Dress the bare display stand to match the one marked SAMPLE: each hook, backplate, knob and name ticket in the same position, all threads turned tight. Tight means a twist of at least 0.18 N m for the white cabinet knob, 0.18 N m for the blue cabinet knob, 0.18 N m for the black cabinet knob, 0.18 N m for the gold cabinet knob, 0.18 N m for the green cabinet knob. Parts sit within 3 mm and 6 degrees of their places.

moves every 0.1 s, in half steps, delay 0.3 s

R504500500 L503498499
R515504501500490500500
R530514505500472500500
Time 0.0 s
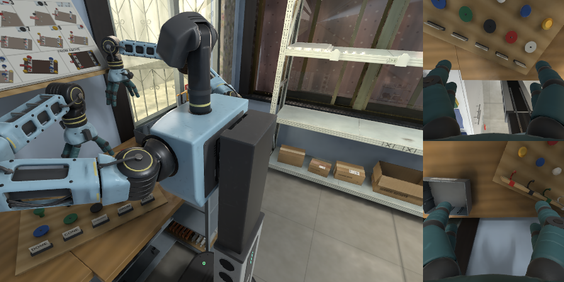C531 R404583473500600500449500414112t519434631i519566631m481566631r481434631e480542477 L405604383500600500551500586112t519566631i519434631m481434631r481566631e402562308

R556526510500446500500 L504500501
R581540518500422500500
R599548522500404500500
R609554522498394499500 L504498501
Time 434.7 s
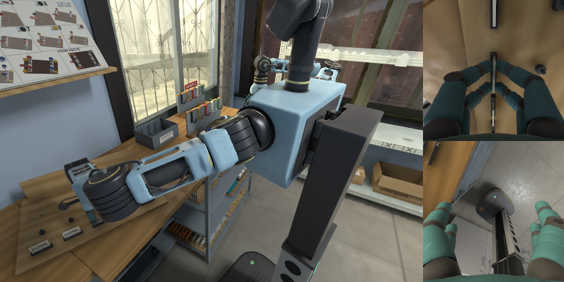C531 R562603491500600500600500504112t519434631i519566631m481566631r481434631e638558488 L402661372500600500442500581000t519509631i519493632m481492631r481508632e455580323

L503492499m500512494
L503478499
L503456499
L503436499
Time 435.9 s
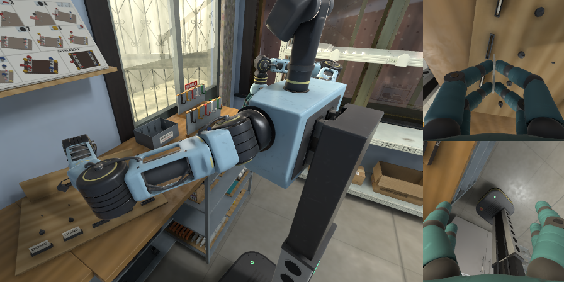C531 R562603491500600500600500504112t519434631i519566631m481566631r481434631e638558488 L404642379499600500420499560000t519508630i519494631m481493631r481507631e454575322

L513494533500456500500
L507496515500478500500
L504498506502492501500
hold
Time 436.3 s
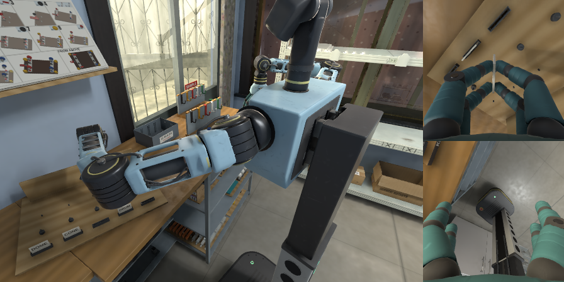C531 R562603491500600500600500504112t519434631i519566631m481566631r481434631e638558488 L407640391500600500401500511000t519508630i519494631m481493631r481507631e452577330

hold
L501498498
B500498497
B501490488
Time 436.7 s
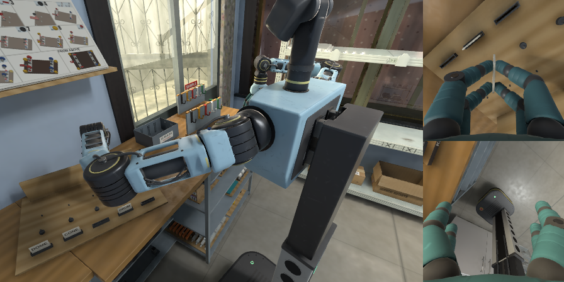C531 R562603491500600500600500504112t519434631i519566631m481566631r481434631e638558488 L408640394500600500400500501000t519508630i519494631m481493631r481507631e452577331

B502479476
B503469463
L512494509497500501500 B503459451
B504451442
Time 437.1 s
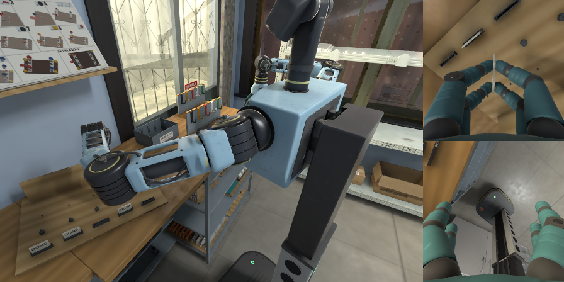C531 R564603492500600500600500503112t519434631i519566631m481566631r481434631e641558489 L409640397500600501400500503000t519508630i519494631m481493631r481507631e453577334

B504445435
B503441429
B503438425
B503437425
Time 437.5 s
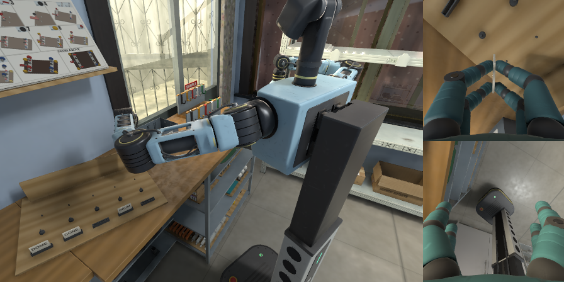C531 R592603506500600500599500488112t519434631i519566631m481566631r481434631e667558490 L425640433500600500401500517000t519508630i519494631m481493631r481507631e459577364

B503439427
B503443431
B504448438
Lt500494497i500512494m500512494r500487493 B504455446
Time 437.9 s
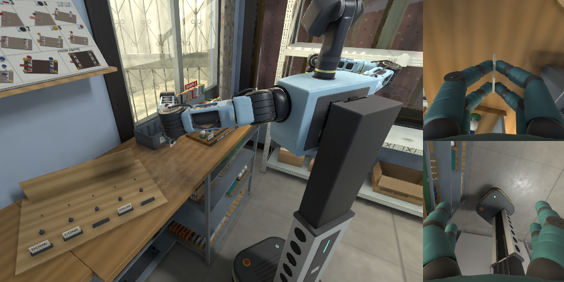C531 R638603517500600500594500467112t519434631i519566631m481566631r481434631e708558486 L459640483500600500408500538000t519508630i519494631m481493631r481507631e477577408

B503464457
B502474468
B501484481
hold
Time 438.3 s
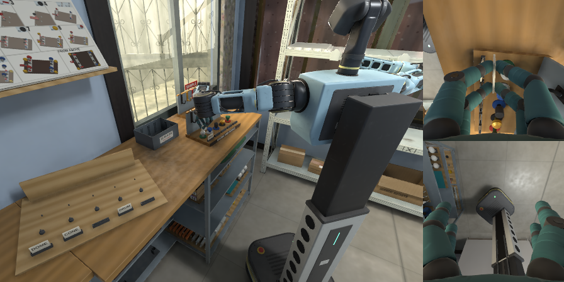C531 R680604519499600500586500450112t519434631i519566631m481566631r481434631e742558475 L498639519499600500416500555000t519508630i519494631m481493631r481507631e500577442

hold
hold
hold
hold
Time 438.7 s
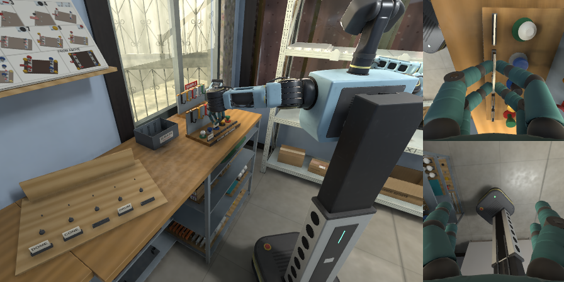C531 R694604517499600500583500444112t519434631i519566631m481566631r481434631e753558470 L512639529499600500420500560000t519508630i519494631m481493631r481507631e510577453

hold
hold
hold
hold
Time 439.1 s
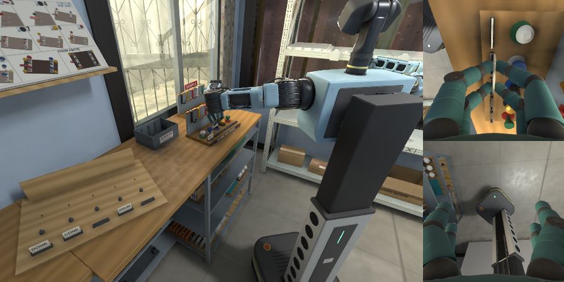C531 R692603517500600500583500444112t519434631i519566631m481566631r481434631e753558470 L511640529500600500420500560000t519508630i519494631m481493631r481507631e510577452

L504510501
L510522508500498500500
L515538512500496500500
L515548512
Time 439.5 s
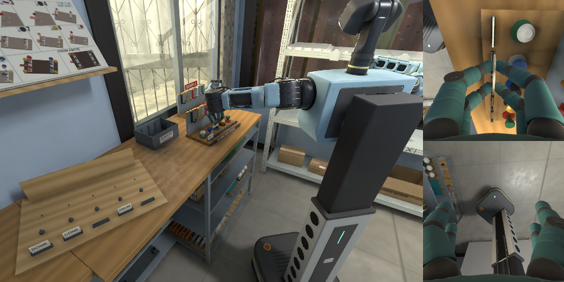C531 R693603517500600500583500444112t519434631i519566631m481566631r481434631e753558470 L511640529500600500420500560000t519508630i519494631m481493631r481507631e510577452

L512548509
L507540505502498501500
L504524500
hold
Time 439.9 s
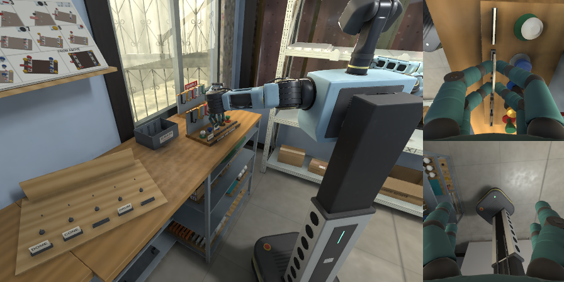C531 R693603517500600500583500444112t519434631i519566631m481566631r481434631e753558470 L513646531500600499419500559000t519508630i519494631m481493631r481507631e511580455

hold
Li500511495
hold
L501500498
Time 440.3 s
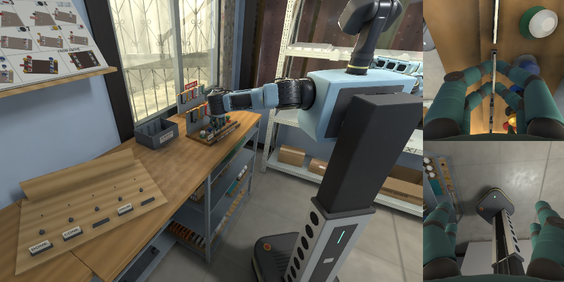C531 R693603517500600500583500444112t519434631i519566631m481566631r481434631e753558470 L514651532500600500419500558000t519508630i519494631m481493631r481507631e513582456

L501506498501500498500
L501514498
L501516498
L501518498
L501516498
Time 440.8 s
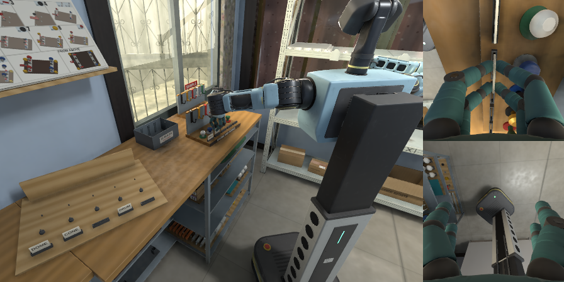C531 R693603517500600500583500444112t519434631i519566631m481566631r481434631e753558470 L514652532500600500419500558000t519508630i519494631m481493631r481507631e513582456

L501516498
L501510498
hold
L501500498500500500500
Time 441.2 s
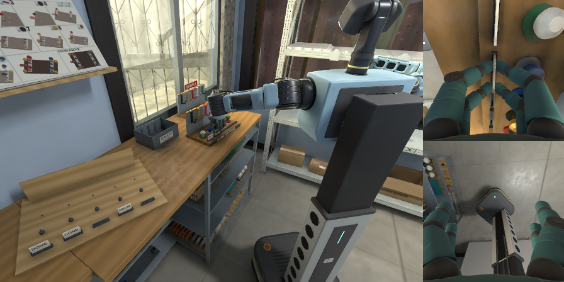C531 R693603517500600500583500444112t519434631i519566631m481566631r481434631e753558470 L514655532501600500419500558000t519508630i519494631m481493631r481507631e513583457

hold
hold
Lt500495498i500508496m500510495r500490495
Lt500498500i500503499m500503499r500497499
Lt500501500i500499500m500499500r500501500
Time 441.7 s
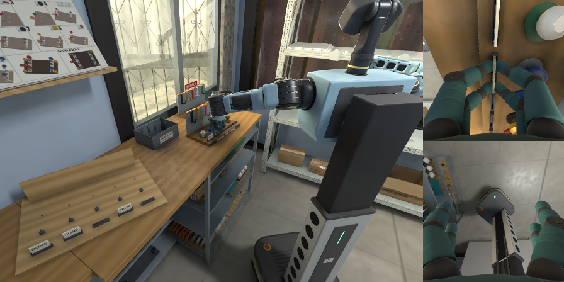C531 R693603517500600500583500444112t519434631i519566631m481566631r481434631e753558470 L514656532501600500419500558000t519508630i519494631m481493631r481507631e514584457

Lt500503500i500497500m500497500r500503500
Lt500505500i500495500m500495500r500505500
Lt500507500i500491500m500492500r500507500
Lt500504500i500493500m500494500
Li500496500r500503500
